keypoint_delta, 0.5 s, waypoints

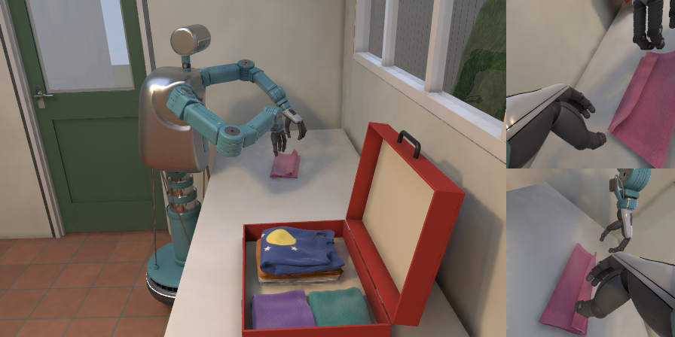R 85 639 1747, 0 100 0, 39 0 92, 43, tips 16 18 124, 21 76 125, 4 76 125. L 174 642 1955, 0 100 0, -82 0 57, 42, tips 15 -18 124, 21 -76 125, 4 -75 125. Base. Camera 749, -2 38 92, 100 5 0

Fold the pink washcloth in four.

R506507493480500518517500481t500499500i500499500m500499500 L499513496498500490499500509t501497500i500502500m500502500 B500500500
